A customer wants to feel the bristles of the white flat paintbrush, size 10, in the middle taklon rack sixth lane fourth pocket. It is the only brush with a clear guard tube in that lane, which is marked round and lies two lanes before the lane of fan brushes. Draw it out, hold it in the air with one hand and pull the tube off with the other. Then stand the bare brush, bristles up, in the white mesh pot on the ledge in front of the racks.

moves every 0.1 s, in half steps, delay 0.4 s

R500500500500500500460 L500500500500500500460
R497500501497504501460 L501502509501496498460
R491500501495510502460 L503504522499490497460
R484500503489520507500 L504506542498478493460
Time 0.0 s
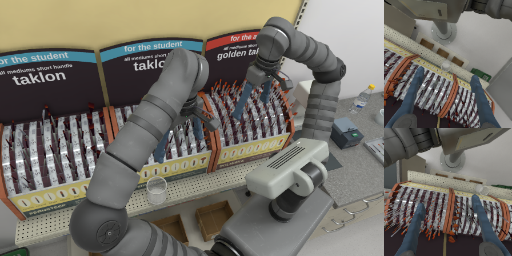C547 R560647409500600500422500437124e627623437 L501647365500600500422500437124e466619299

R477502505484528509460 L508508562497468490460
R473502505481534512460 L509512577498462489460
R470502506479538512460 L510514586498458489460
R468500506478540514469 L511514589498456487460
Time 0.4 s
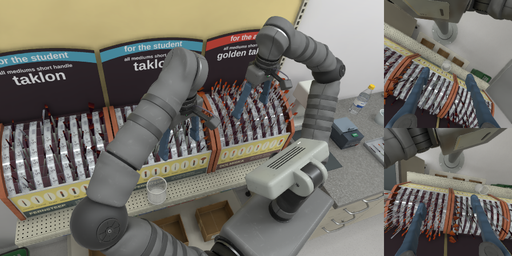C547 R559647409499600498420498440108e627623438 L501648367501600500424501435085e465620300

R466500505476540513500 L513514589498454487460
R466500505476540513500 L512514591498454487472
R466502505476540513500 L511514591498454487500
R466500507478542514500 L511514591498454487500
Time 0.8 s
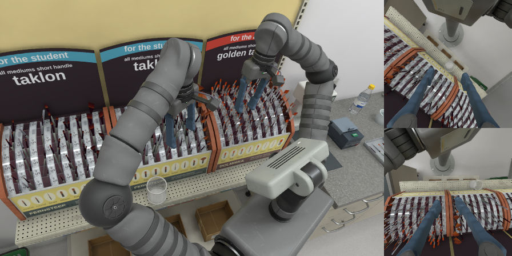C547 R555647410492599489410487457033e625628443 L503649379508600499440504420061e466621310

R466500507478542514500 L511514591498456487500
R468500508478542514500 L511514591498456487500
R468500508478540514500 L511516591498456487500
R468500508478540514500 L511516591498454487500
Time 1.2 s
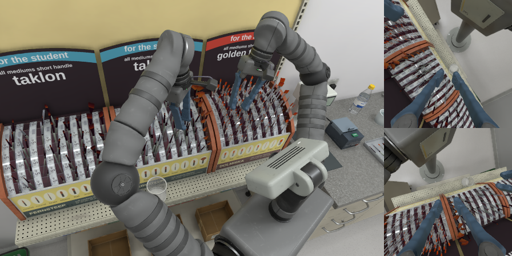C547 R549647410481596479405477481032e624634448 L505652394515599500464506407019e468624323

R466500507478540515500 L511520591498454487500
R466500507476540515500 L512524591498454489500
R468500508476540515500 L510528593498454489500
R468500508476540513500 L510534593498454487500
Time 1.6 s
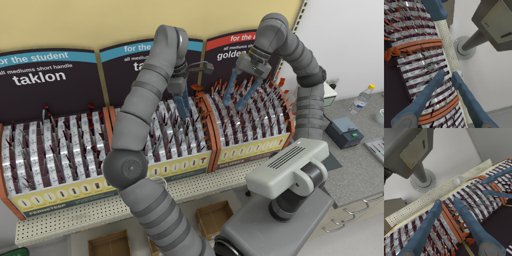C547 R543647412468591474405469508032e624640452 L506654409523597504489506401019e471628334

R468500508478540514500 L510540593500454487500
R467500510478542514500 L508556586500458487500
R467500510478542514500 L506574574500464489500
R467500510476542513500 L505580553500474494500e477564528
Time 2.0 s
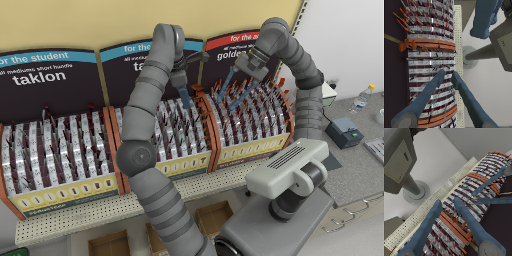C547 R538647413454584471413464533032e626646455 L508658424528596508516504401019e475633345

R465500509476540513500 L500572530
R467498510478540514500 L500548511501494498500
R467498510478540514500 L499526502
R467500510478540514500
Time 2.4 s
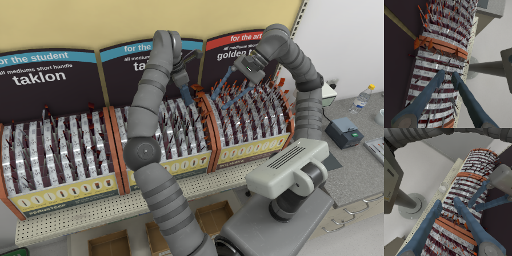C547 R532648414442577473426464557032e629651457 L509668438532594514539501408019e477640353

R469500510478540515500
R469500510478540514500
R471500509478538514500e511502500
R474498508481532510500
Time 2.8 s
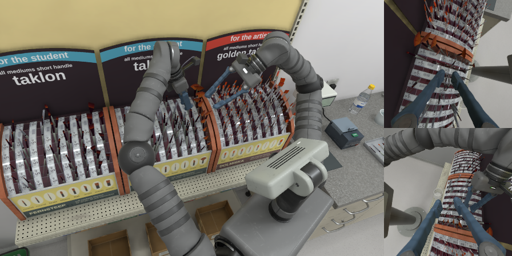C547 R526647416431569479445468577032e630654458 L509676441532593516543500410019e473648355

R481498506486526510500
R488500504492516506500
hold
hold
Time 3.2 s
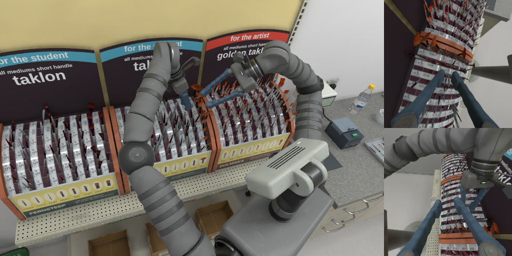C547 R521647417422561487466476591032e632656458 L509676441532593516543500410019e473648355

hold
L500502500
L502512501500496500500
L502524501502492501500
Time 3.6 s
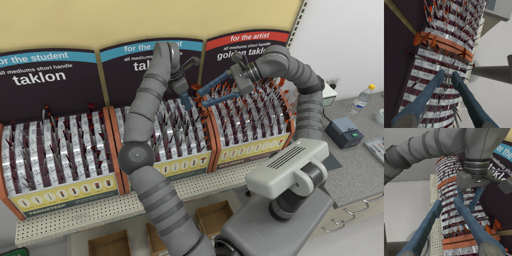C547 R519647418419558491475479595032e632656458 L509676441532593516543500410019e473648355

L502534501
L500540500
L499540502500498500500
L499534502500500500490
L500524500
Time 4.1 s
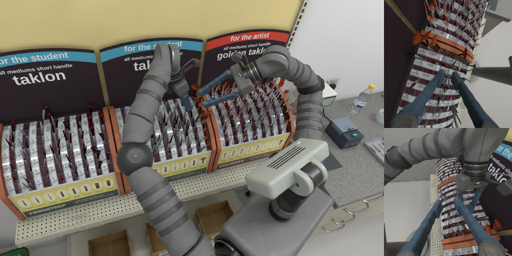C547 R519647418419558491475479595032e632656458 L510678441532593517545501411019e472649355

L500514500
hold
L500502500500498500497
hold
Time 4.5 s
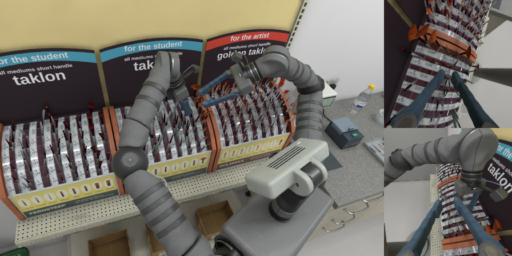C547 R519647418419558491475479595032e632656458 L510684441532593518546501411019e468653354

hold
hold
hold
hold
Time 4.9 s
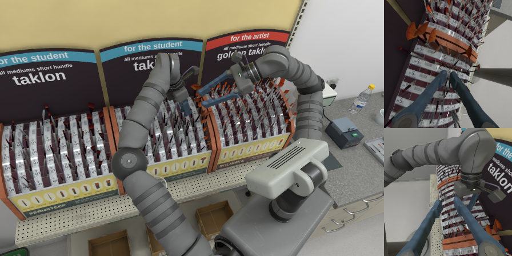C547 R519647418419558491475479595032e632656458 L510685441531593518546501411008e468654354

L500484500
L500462500
L502430501
L502406501
L502388501
L503378497
